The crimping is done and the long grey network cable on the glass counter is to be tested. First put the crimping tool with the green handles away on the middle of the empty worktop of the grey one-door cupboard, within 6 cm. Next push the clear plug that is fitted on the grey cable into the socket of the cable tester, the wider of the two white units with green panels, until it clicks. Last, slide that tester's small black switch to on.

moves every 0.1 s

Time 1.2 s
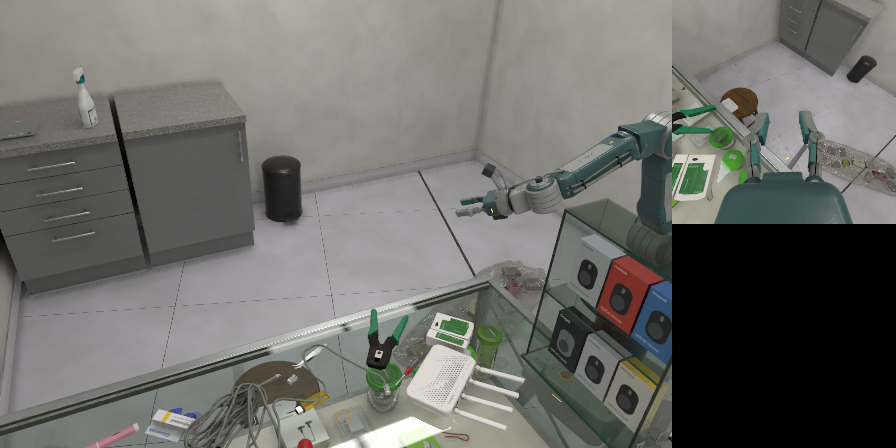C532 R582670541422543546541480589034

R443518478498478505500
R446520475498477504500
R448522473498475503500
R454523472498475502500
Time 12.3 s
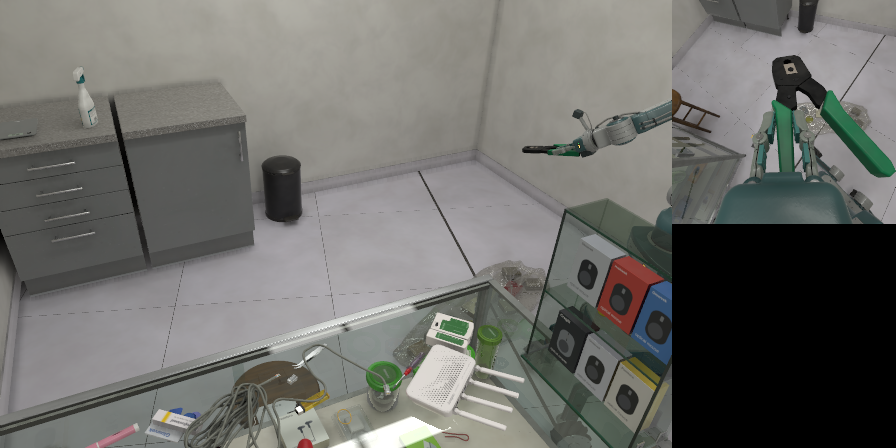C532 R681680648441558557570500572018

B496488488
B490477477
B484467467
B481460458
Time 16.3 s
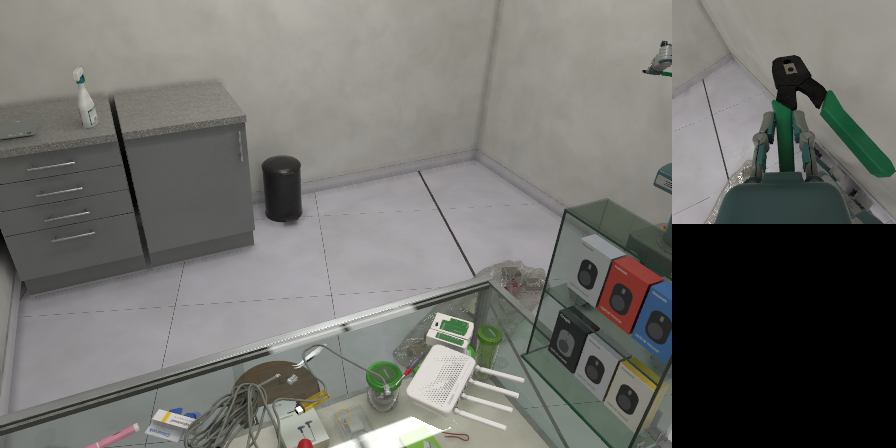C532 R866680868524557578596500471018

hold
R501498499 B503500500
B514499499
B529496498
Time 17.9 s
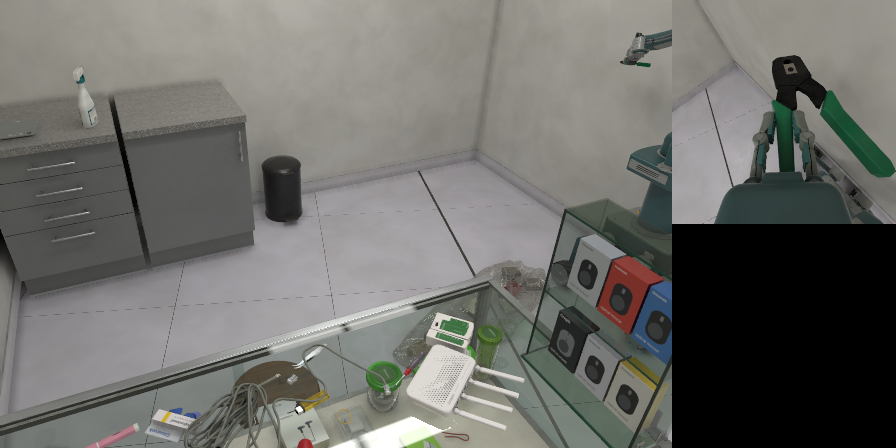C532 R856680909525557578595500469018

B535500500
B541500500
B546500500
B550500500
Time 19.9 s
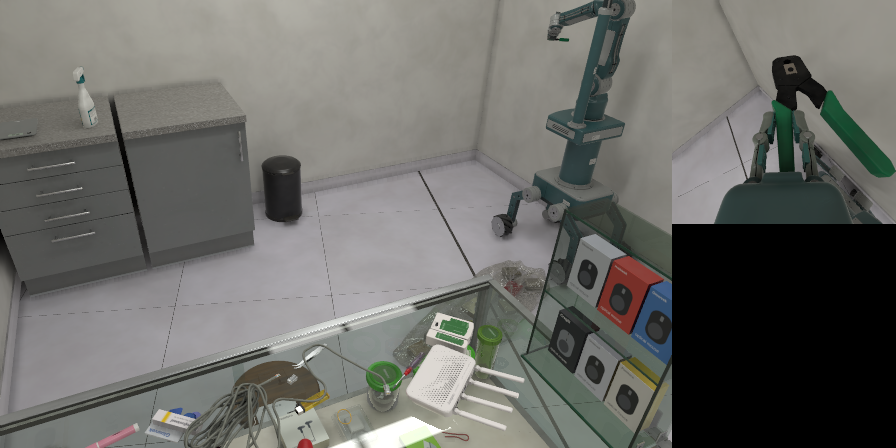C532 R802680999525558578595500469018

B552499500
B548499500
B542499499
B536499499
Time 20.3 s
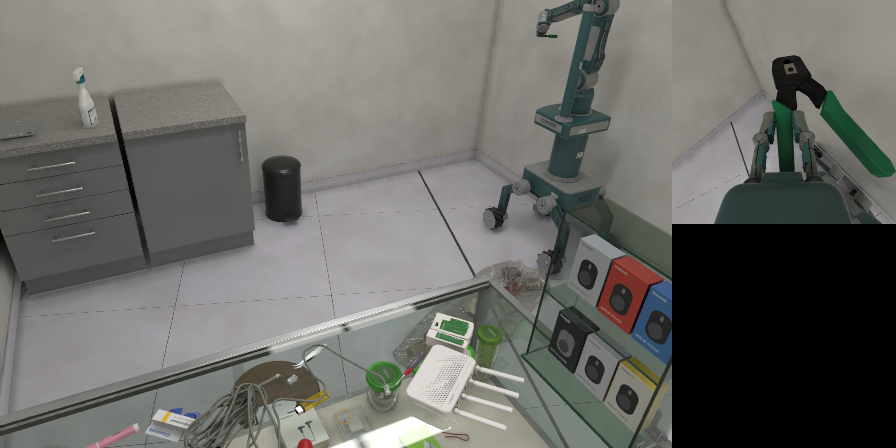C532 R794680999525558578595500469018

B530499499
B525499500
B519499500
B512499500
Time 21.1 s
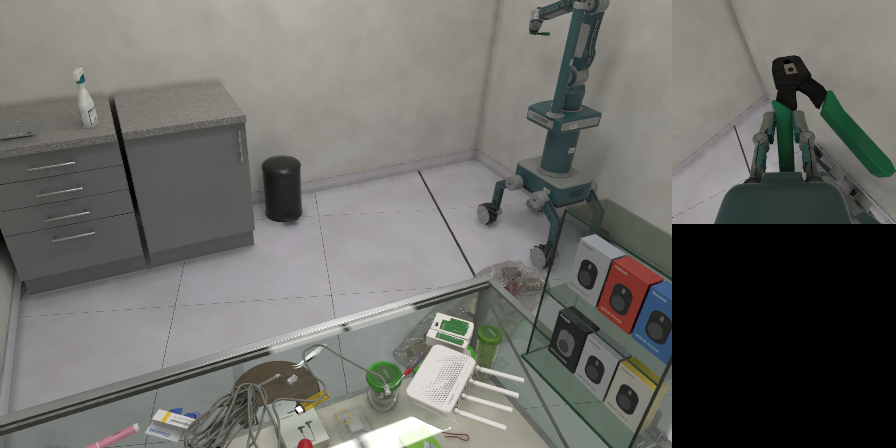C532 R789680999525558578595500469018

B530519527
B538525534
B544529539
B549531544
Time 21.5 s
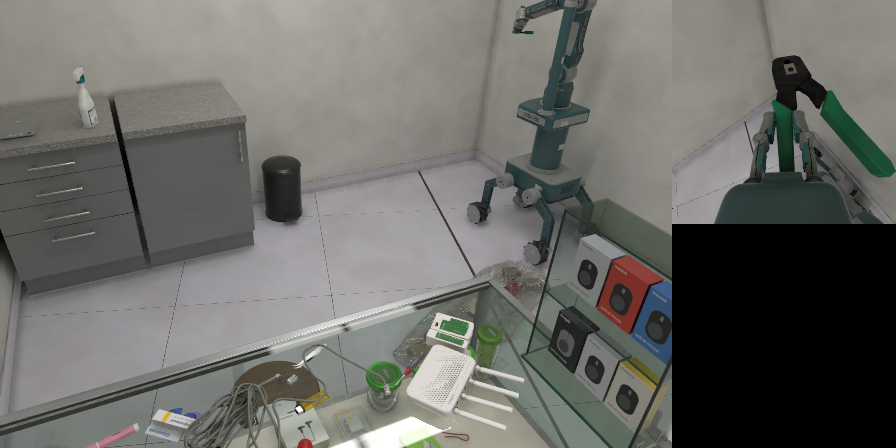C532 R762680999517558580598500479018

B553532547
B556532549
B557532549
B555531549
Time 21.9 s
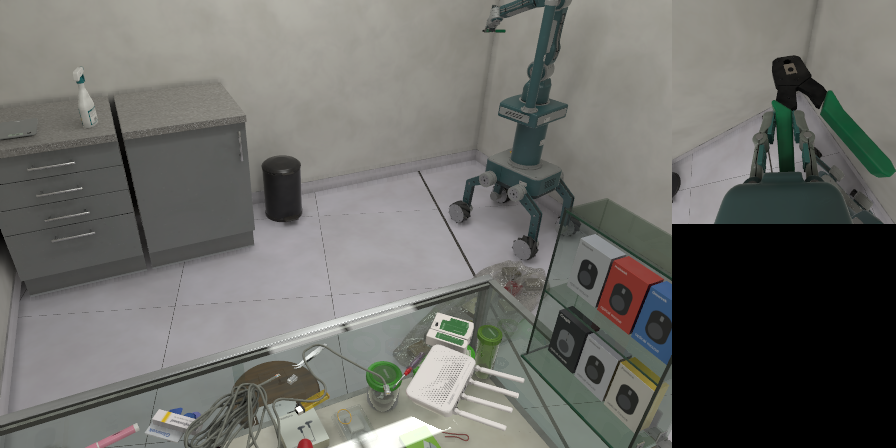C532 R727680999506558582600500492018

B552529547
B548527543
B543524537
B536520531
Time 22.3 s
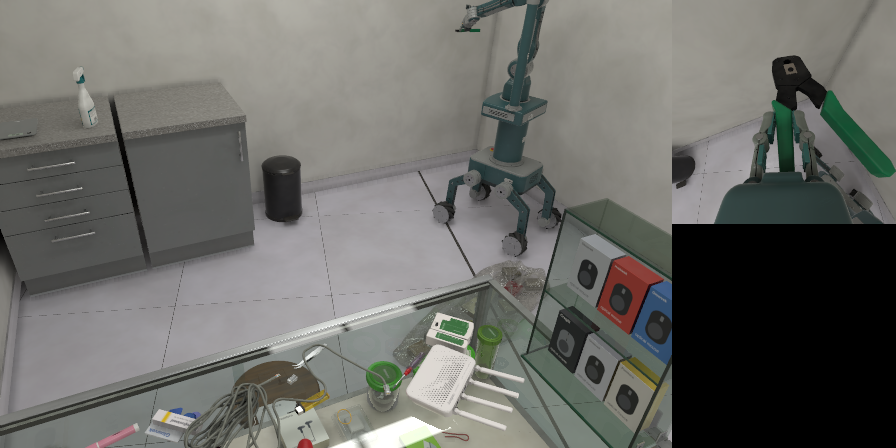C532 R689680999495558582600500506018

B528515525
B519510517
B510505508
B504502504
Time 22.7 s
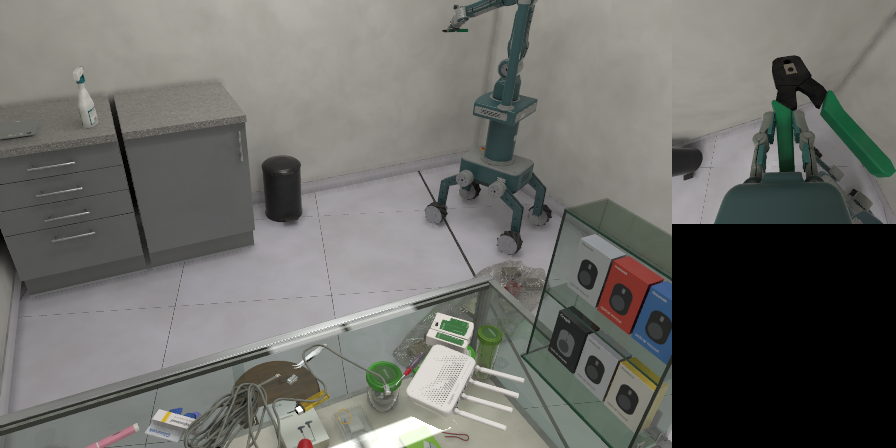C532 R670680999490557581599500513018

B506505506
B514511511
B522517517
B528523523
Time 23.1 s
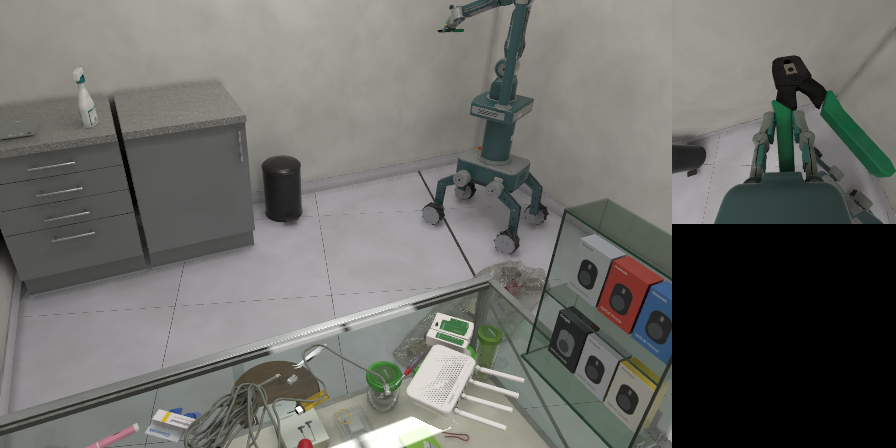C532 R664680999487558581599500516018

B534528528
B539532532
B543535536
B547537540
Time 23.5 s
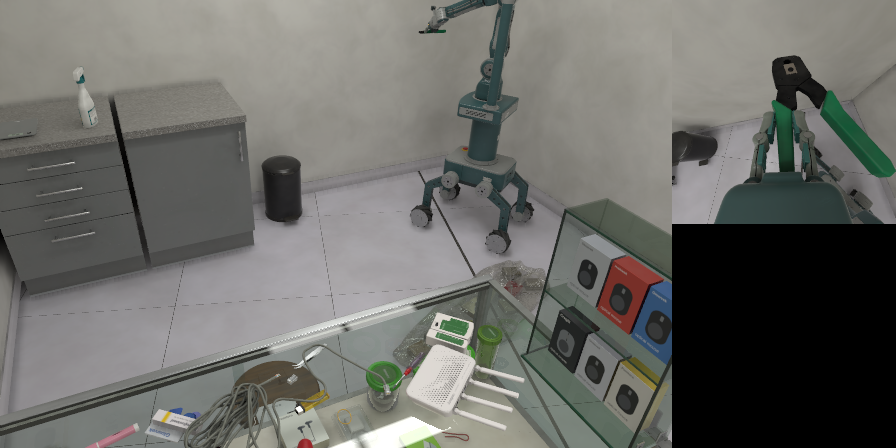C532 R631680999479558579597500526018

B550540543
B551542544
B552543544
B552543545
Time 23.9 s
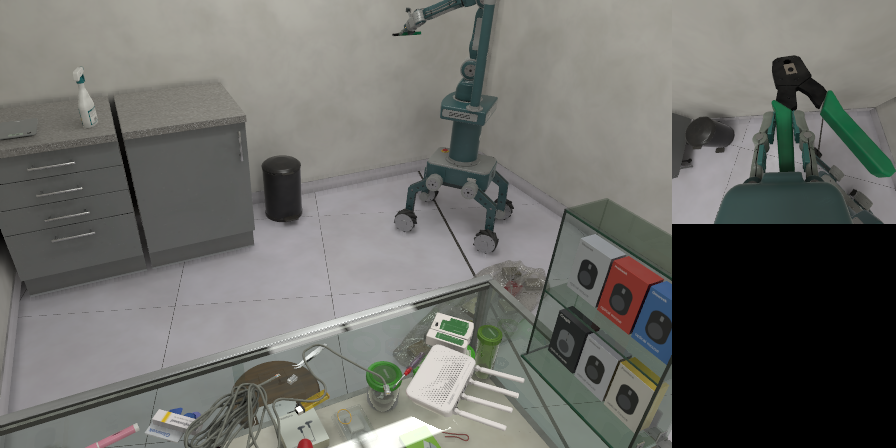C532 R593680999468558575592500539018

B552542545
B550541543
B547539540
B544536537
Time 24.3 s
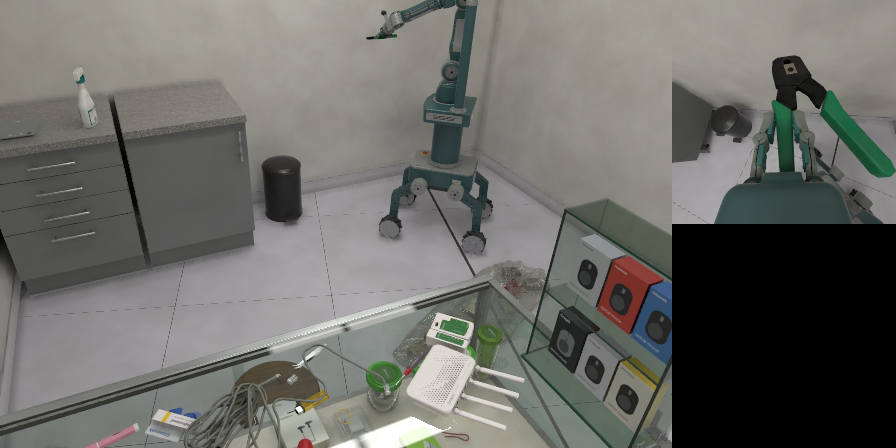C532 R557680999459558571586500551018

B540532534
B535528530
B529523525
B523518520
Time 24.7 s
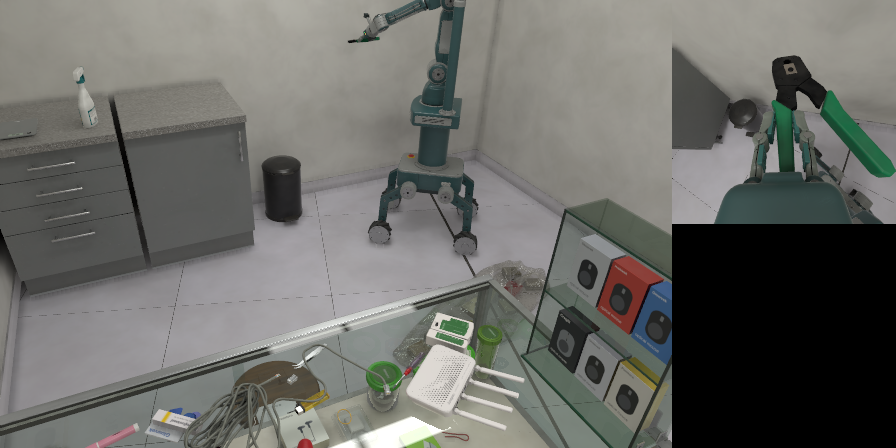C532 R536680999453557567582500558018

B517513514
B510508508
B504503504
B503502502
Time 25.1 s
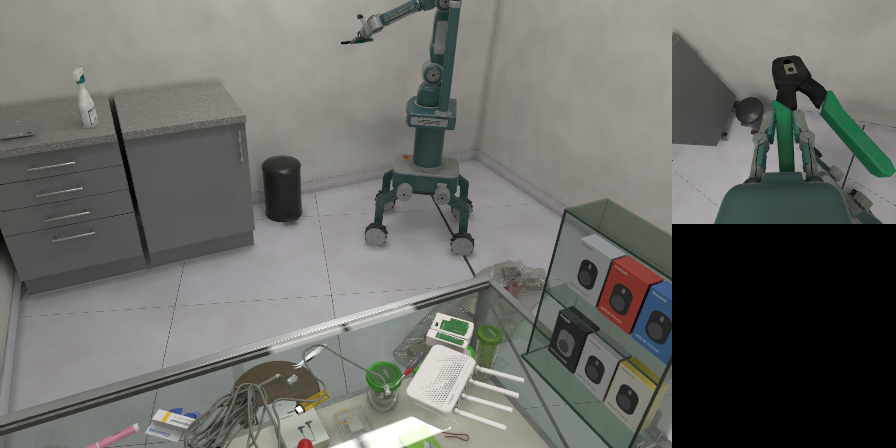C532 R527680999450558565579500561018

B508504503
B514508506
B519512509
B523515512
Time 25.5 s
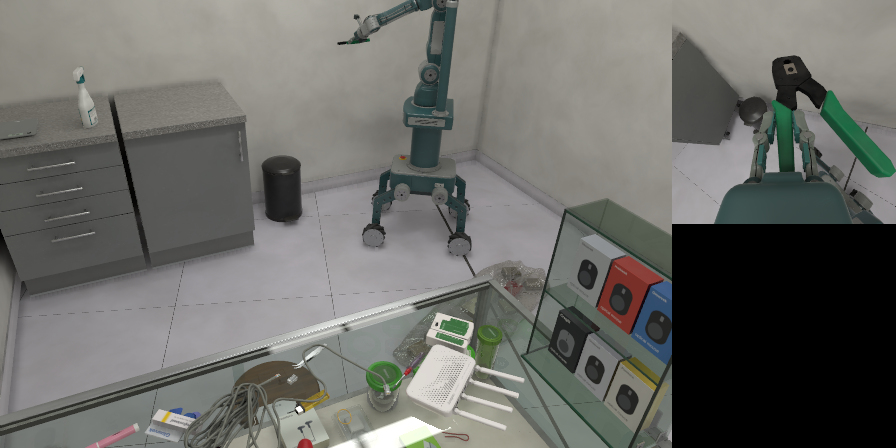C532 R520680999449558564578500562018

B528517515
B532520517
B536522518
B540524520
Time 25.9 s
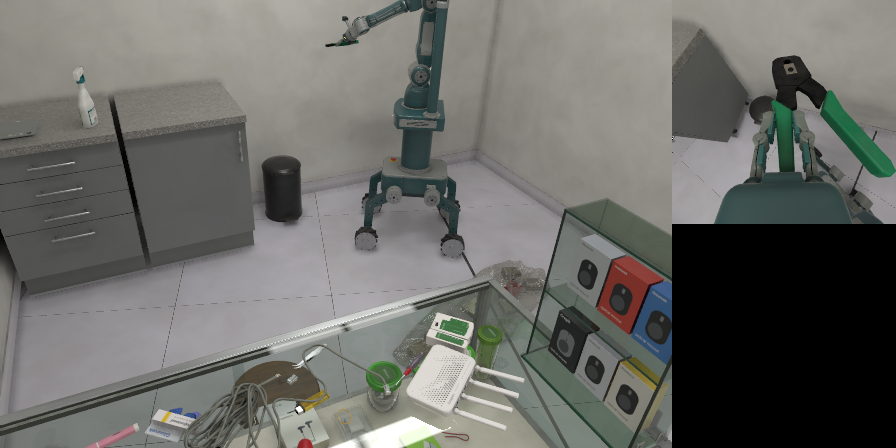C532 R506680994446558562575500566018

B544527523
B548529525
B551531526
B553533527
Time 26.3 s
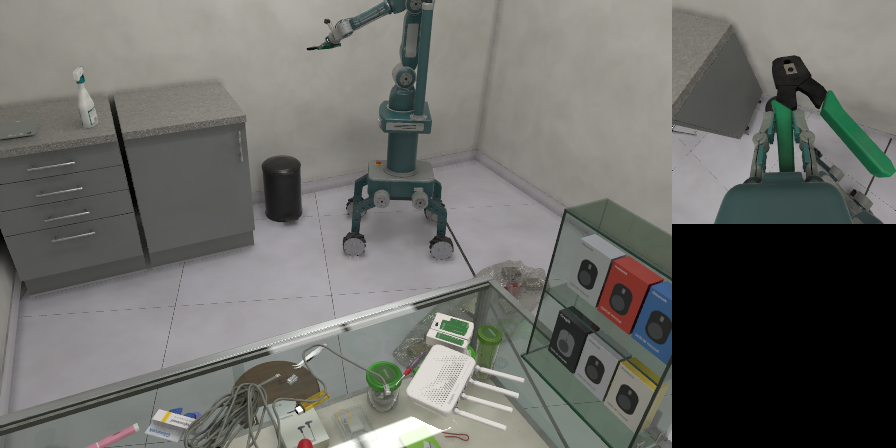C532 R483680976442558558570500571018

B555534529
B557536530
B559537530
B560538531
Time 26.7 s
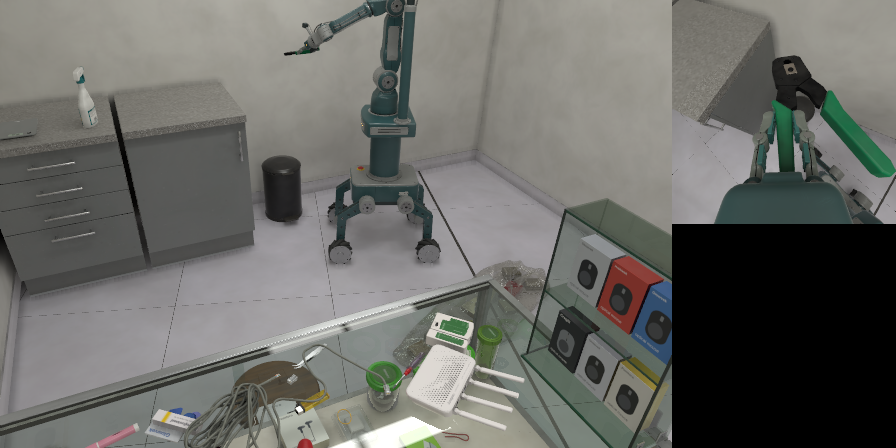C532 R455680951437558552564500577018

B561538532
B561538532
B561538532
B560538531
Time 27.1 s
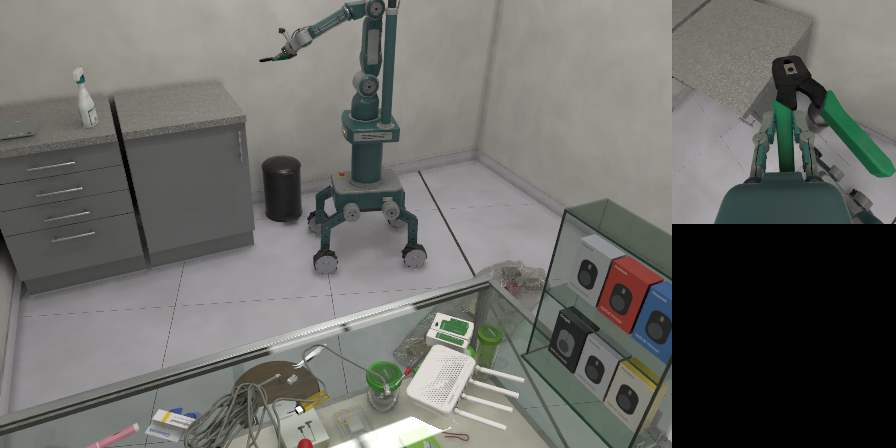C532 R425680918432558545555500584018

B560537531
B559536530
B557535529
B554534529
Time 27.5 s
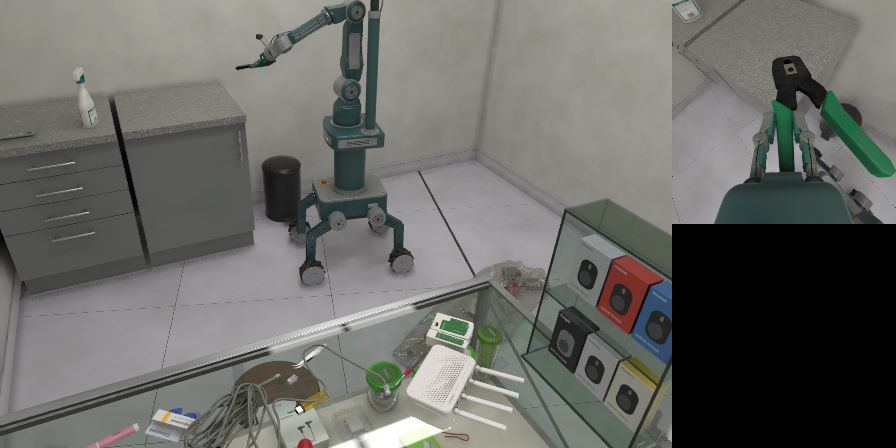C532 R405680891428558539548500588018

B552533528
B550531526
B547529524
B543527522
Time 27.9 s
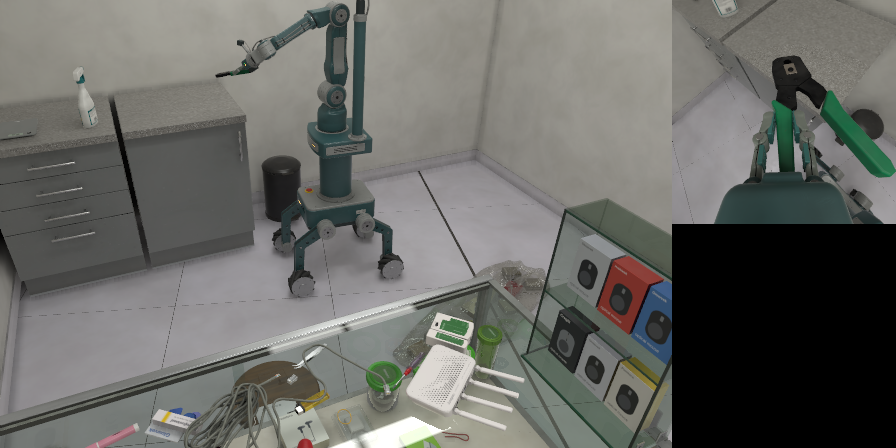C532 R387680861425558533540500592018

B539524520
B535521518
B532519516
B527516514
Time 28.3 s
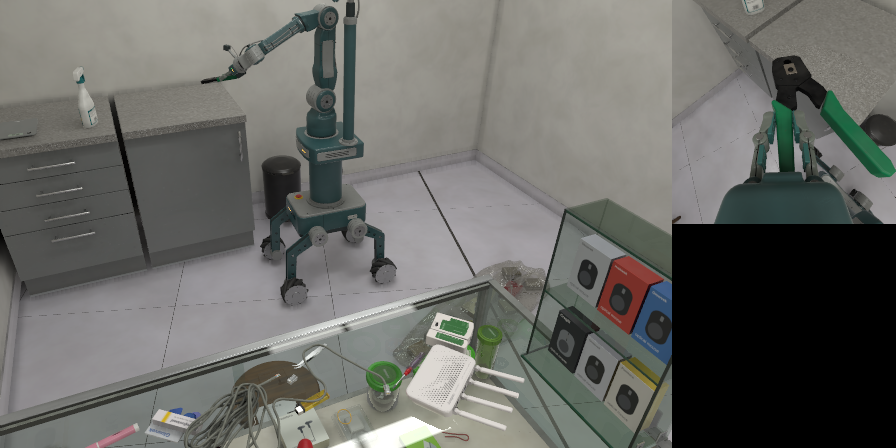C532 R375680837423558528534500594018

B522513512
B517511509
B513508506
B508504504
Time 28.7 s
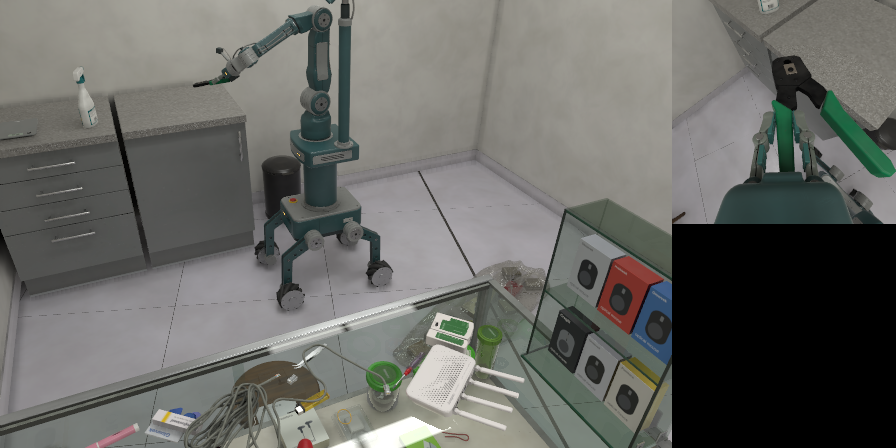C532 R370680826422558526531500595018

hold
hold
hold
hold
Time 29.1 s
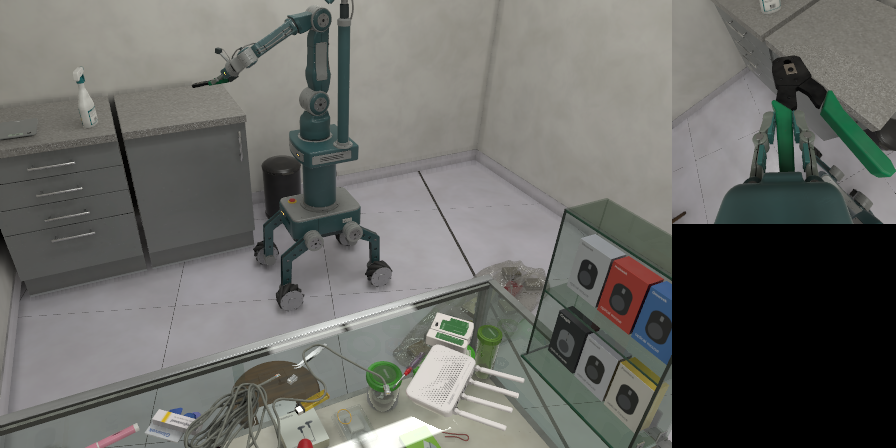C532 R369680826422558525531500595018

hold
R494502510500501500500
R486505520500503500500
R478509530500505500500
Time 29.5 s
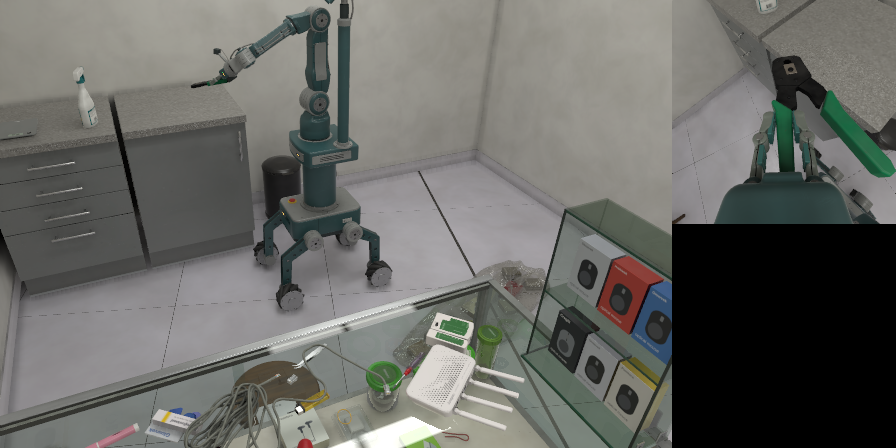C532 R366682830423558527533500594018

R473512538500507500500
R469515544500507500500
R467515546500507500500
R467515547500508500500
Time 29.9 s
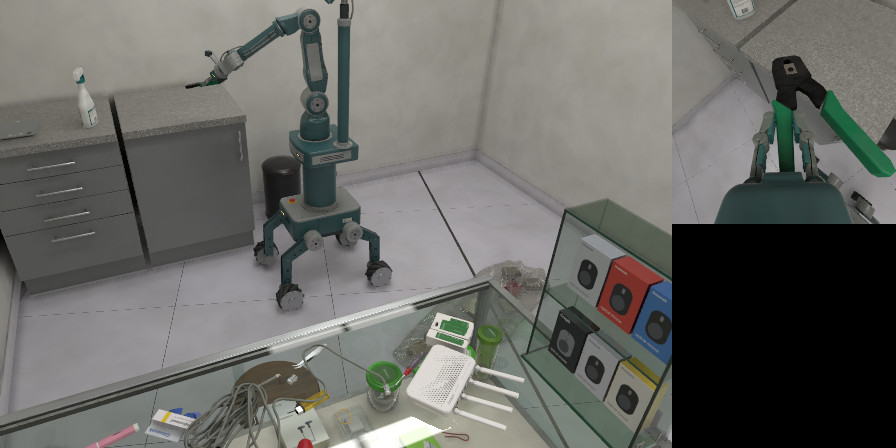C532 R355688845426559533541500591018

R467516547500508501500
R467516547500508501500
R467515547500508500500
R467515546500508500500
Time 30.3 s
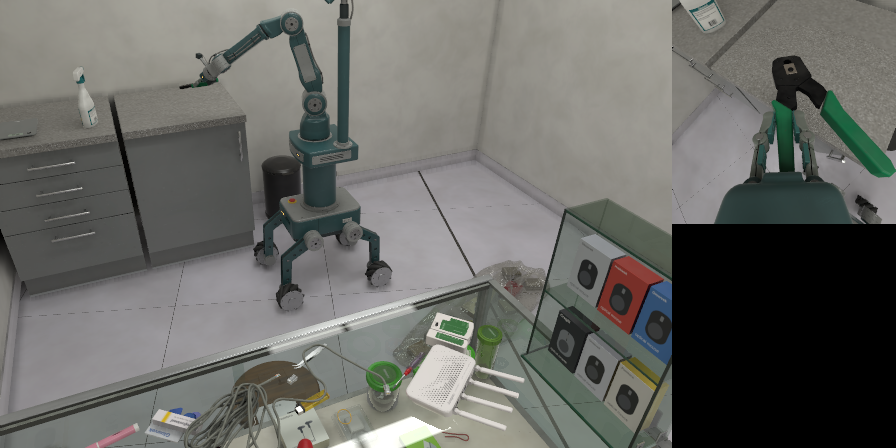C532 R339696865431559541552501586018

R467515546500508500500
R467515547500508500500
R467515547501508500500
R467515546501508500500
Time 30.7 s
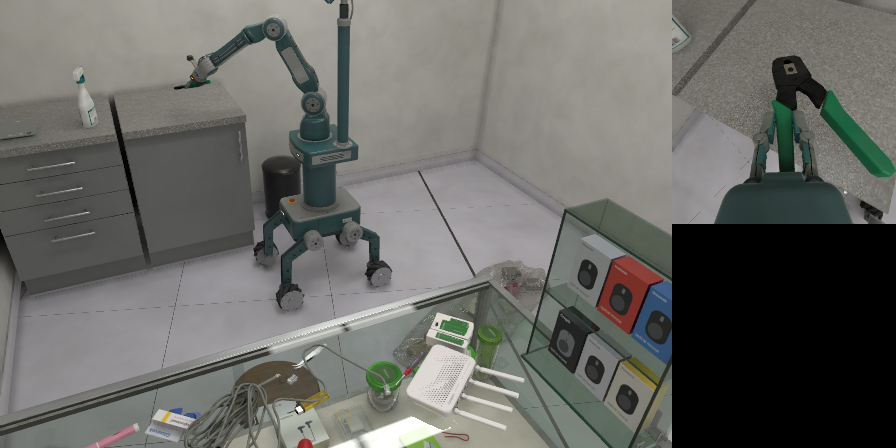C532 R322704888438560550563500578018

R467515545500508501500
R467515546500508501500
R467515546500507500500
R467514546500507500500
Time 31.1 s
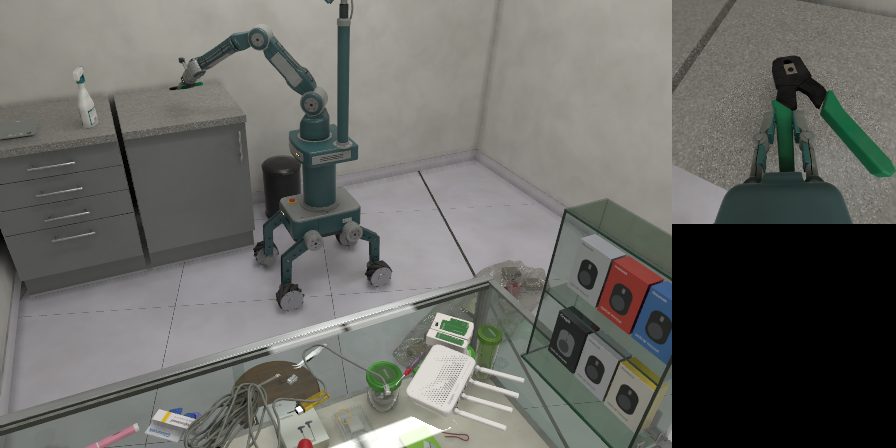C532 R307713909445561556571500570018

R468514545501508500500
R471513540501507501500
R475511534500506501500
R482506525500504500500
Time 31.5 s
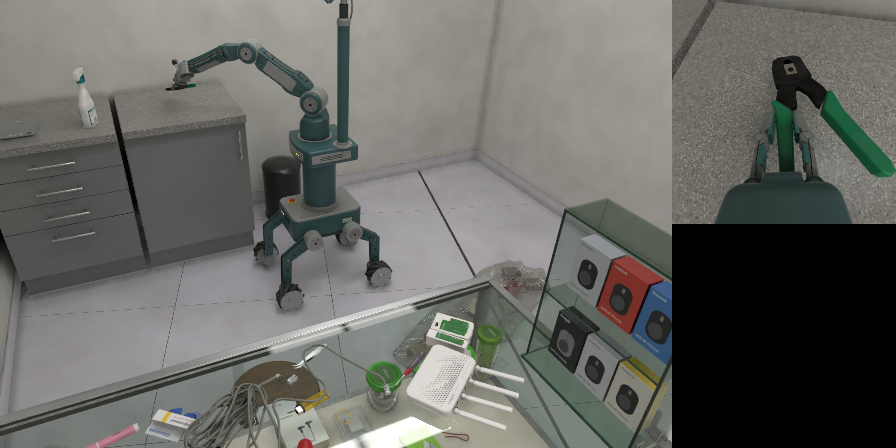C532 R294720927451562562579500562018

R489502515501502500500
R495499506501501501500
hold
hold
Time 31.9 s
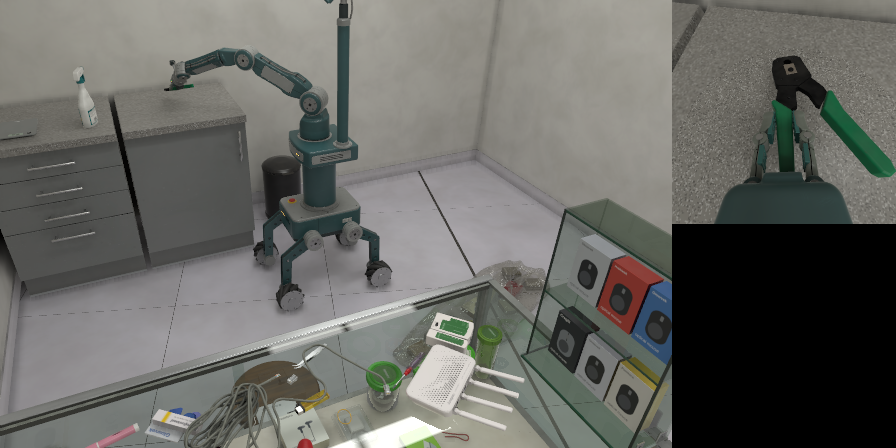C532 R290721931453562563580500560018

hold
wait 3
R502496499
hold
R502496499
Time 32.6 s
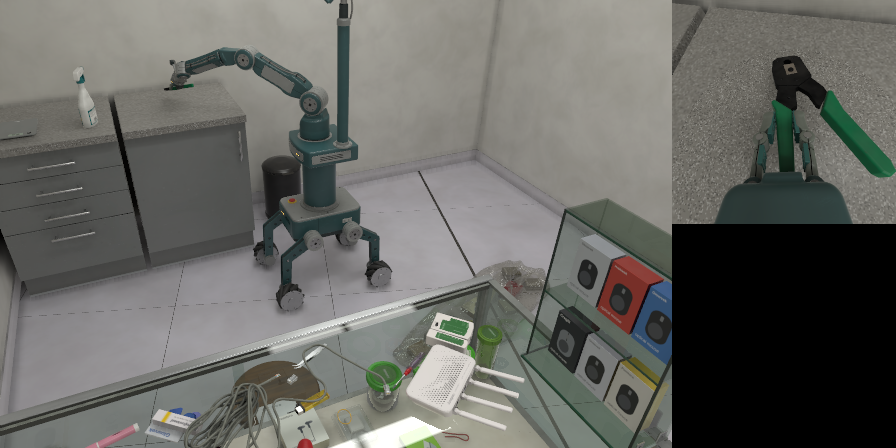C532 R290721931453562563580500560018

hold
hold
hold
R500507498
R499516497501500500500
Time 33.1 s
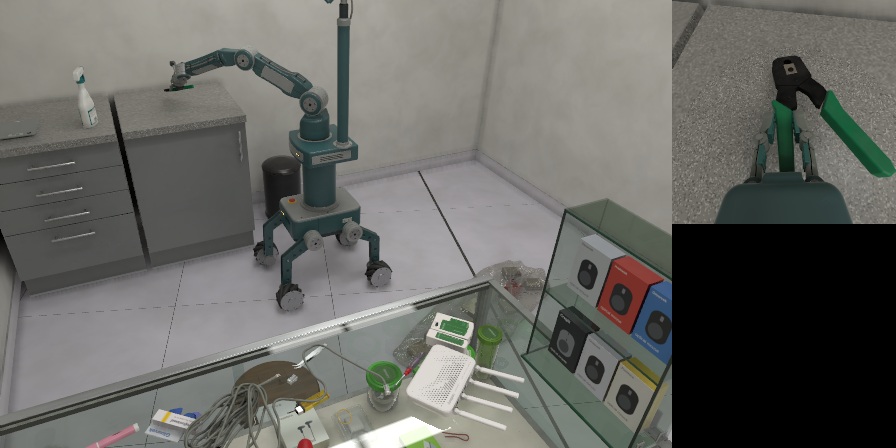C532 R290724930453562563580500560018

R498522496
R499522496
R500519496
R501514497
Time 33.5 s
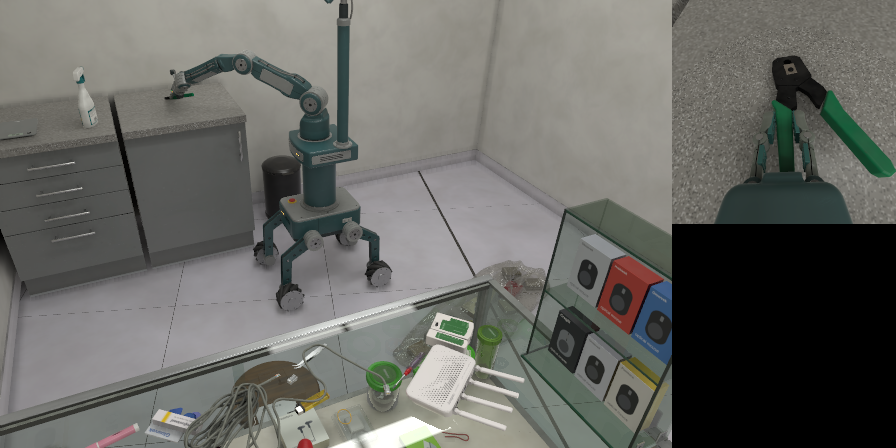C532 R289734929453562563580500560018

R501513498
R502512498
R502512498
R502510499500500500516
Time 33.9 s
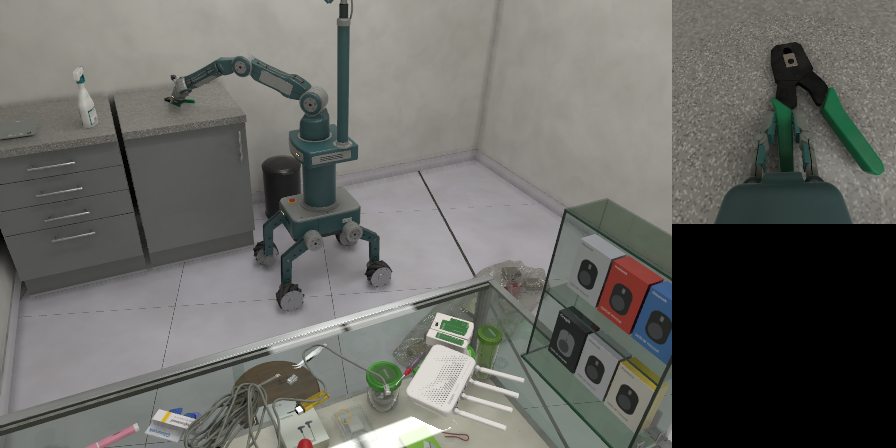C532 R289740929453561563580500560019

R502505499
hold
hold
R501498500
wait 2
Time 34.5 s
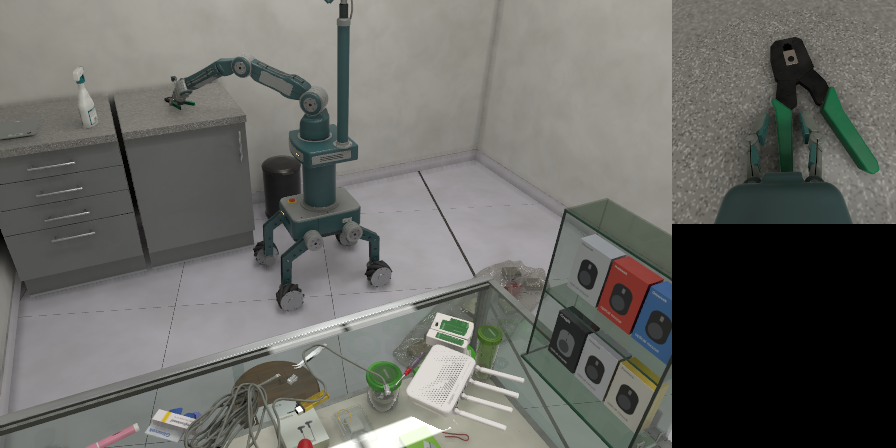C532 R289741929453561563580500560034

hold
R504488496
R507478493
R511472491
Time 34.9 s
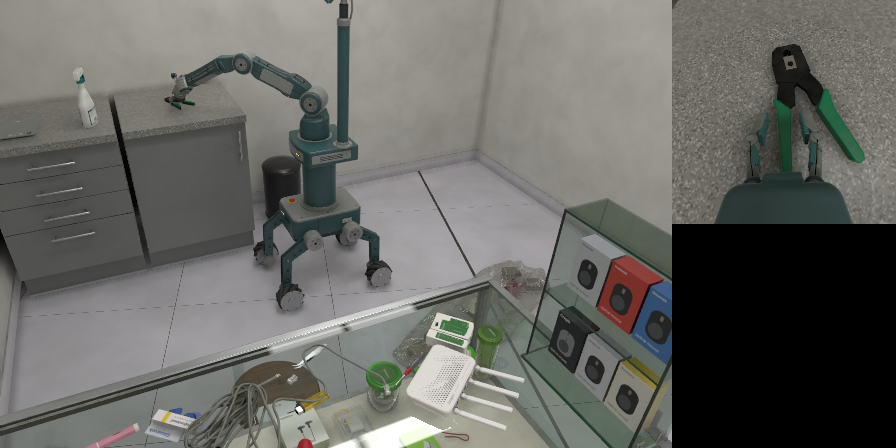C532 R291735927452561563580500560034

R517471491
R527467490
R537466488
R544465485501501501500
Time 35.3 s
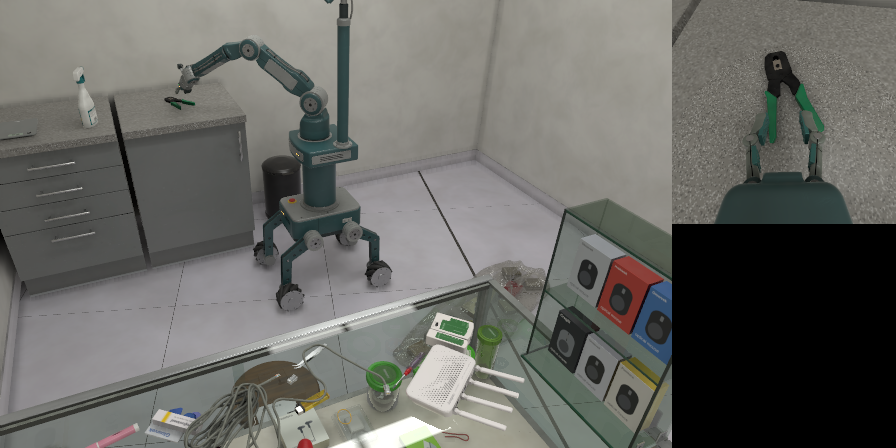C532 R302723923452561563580500561034

R548466483
R549470480
R550473477
R551475474
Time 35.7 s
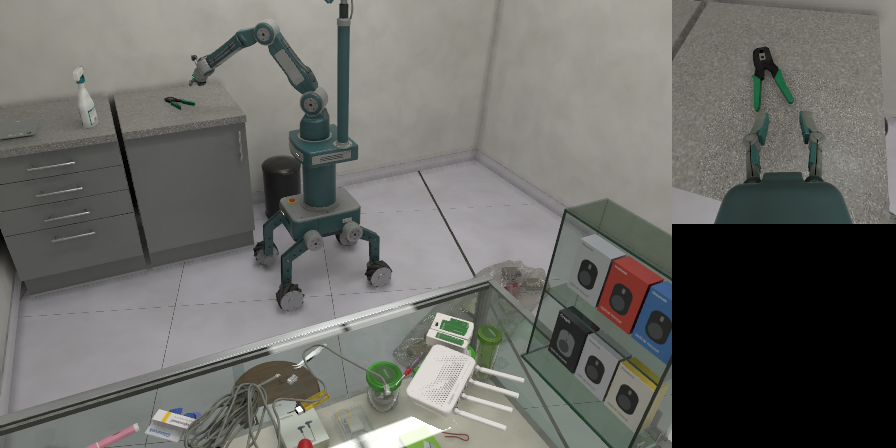C532 R326709912452560564580500560034

R551476474
R550477473
R549478474500502499500
R544480477
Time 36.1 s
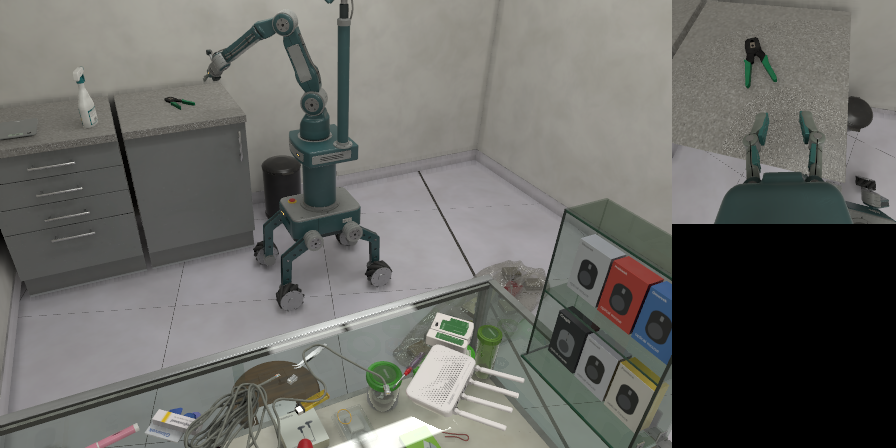C532 R345700902452560565580500559034

R536483481
R526488487
R517492493
R508496496
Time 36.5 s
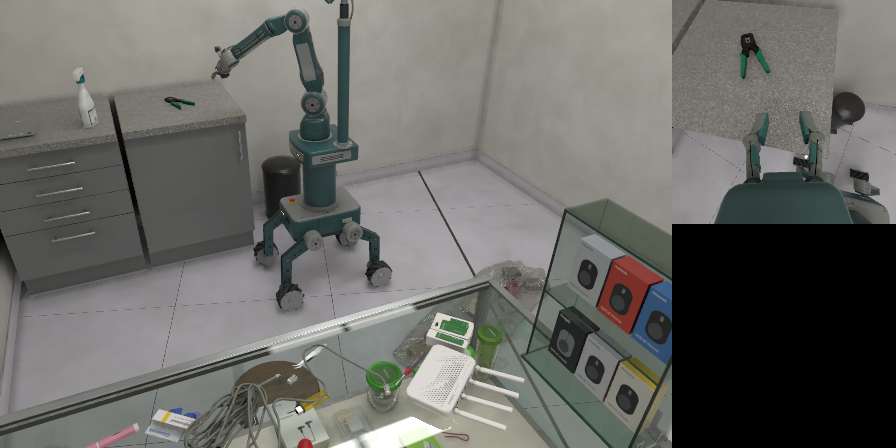C532 R357695896453560565581500559034

hold
hold
hold
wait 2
R500499502
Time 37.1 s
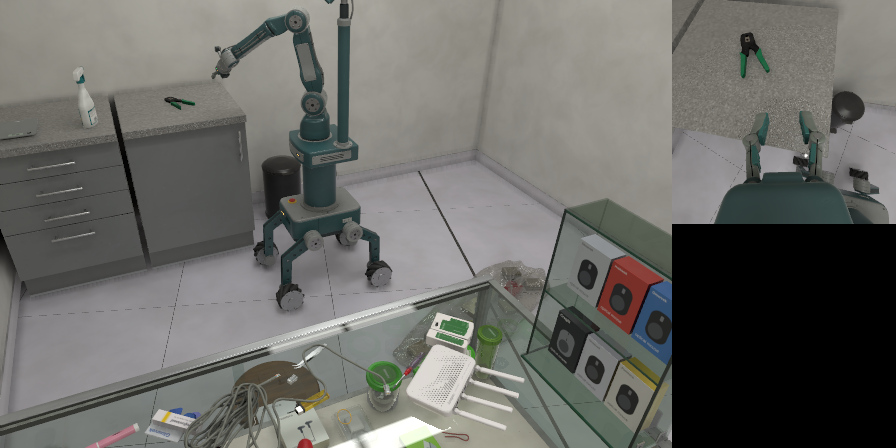C532 R357695896453560565581499559034

hold
hold
R501499500
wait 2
B503500505
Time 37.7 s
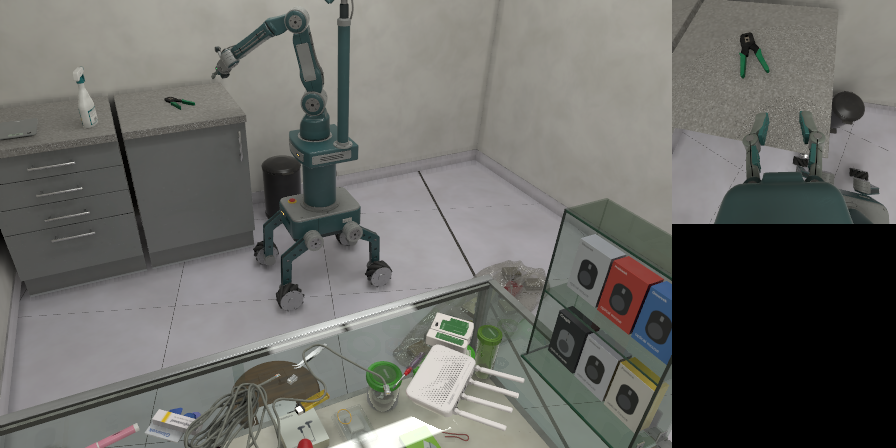C532 R357695896453560565581499559034

B508502513
B514503522
B520505532
B526506541
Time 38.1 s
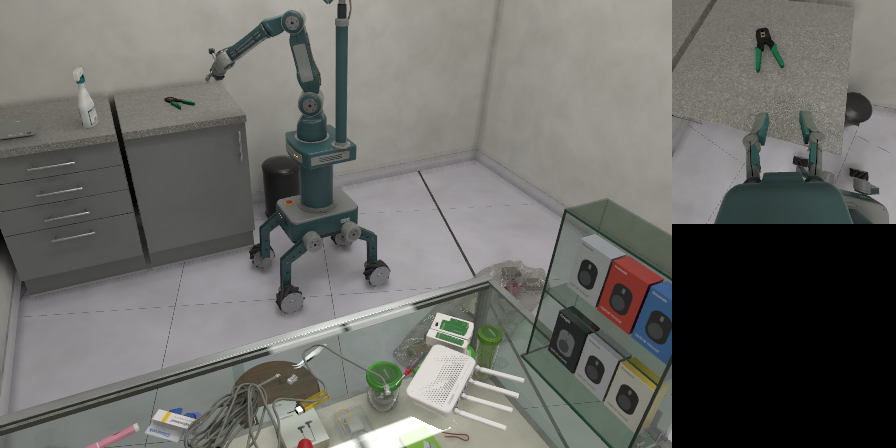C532 R351695887450560563578499563034

B531508548
B535509555
B538510562
B541511567
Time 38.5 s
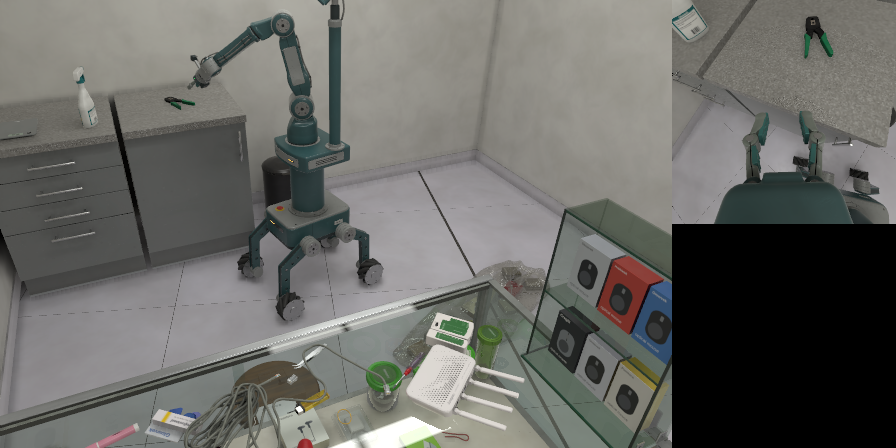C532 R335696852440560552565499576034

B544512572
B547513576
B548514578
B549514579
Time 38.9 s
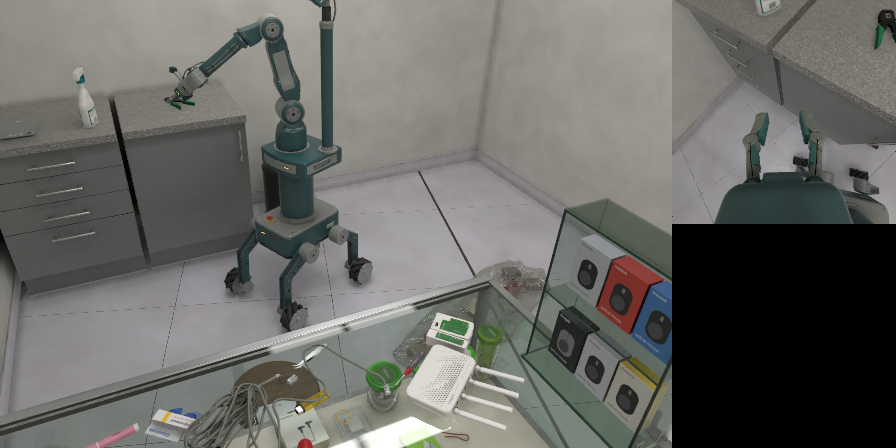C532 R323696805429560537546499589034

B549514579
B548514578
B547513577
B545512574
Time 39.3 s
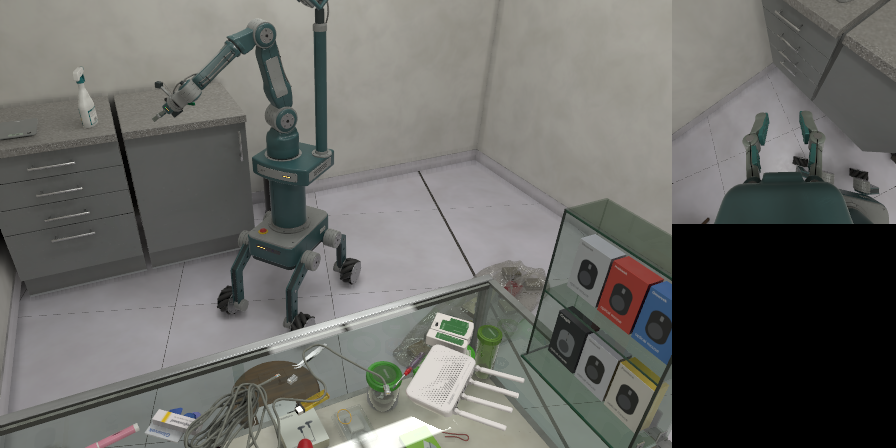C532 R324695754422560519523499597034

B543512570
B539511564
B535509557
B531508551
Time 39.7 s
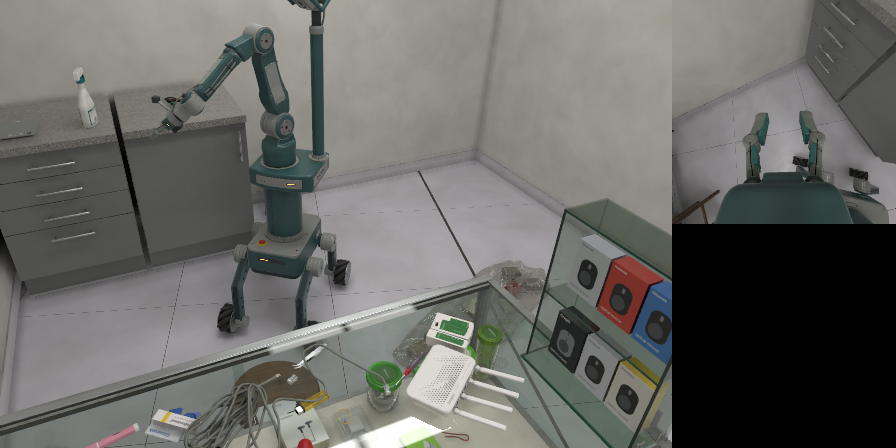C532 R333695713420560503503499600034

B527507543
B522505535
B516503526
B510502517
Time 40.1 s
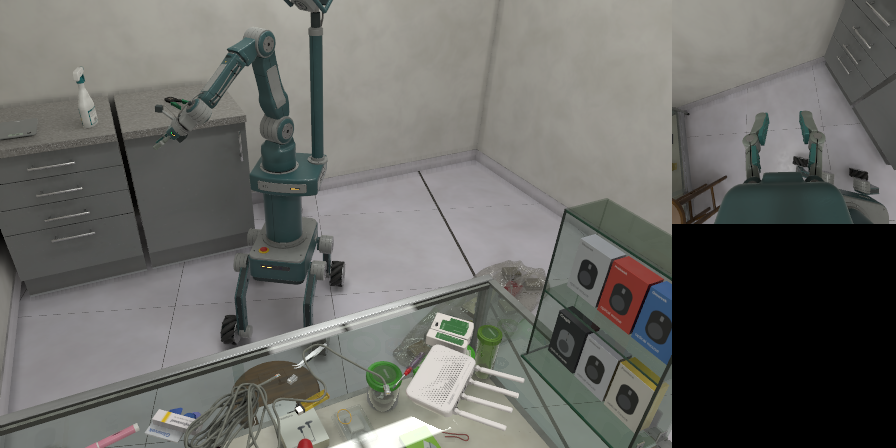C532 R343695691420560494492499600034

B505501508
B503500504
B505498509
B510496517
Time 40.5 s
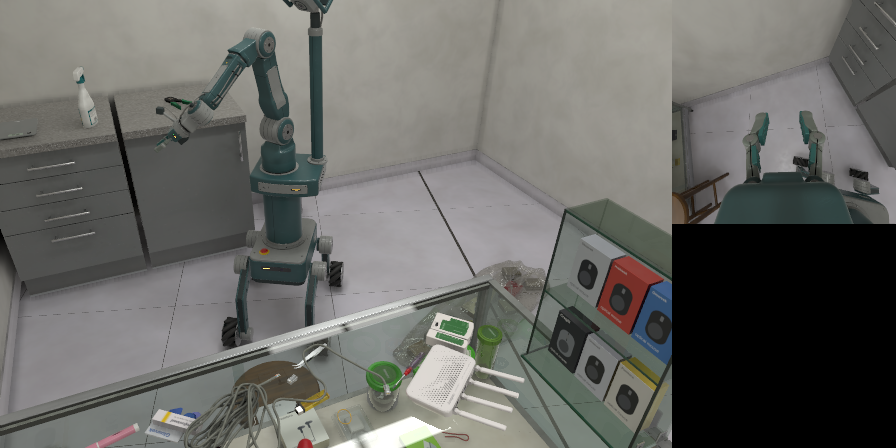C532 R345695687420560492489499599034

B516494525
B521493533
B526492540
B530491547
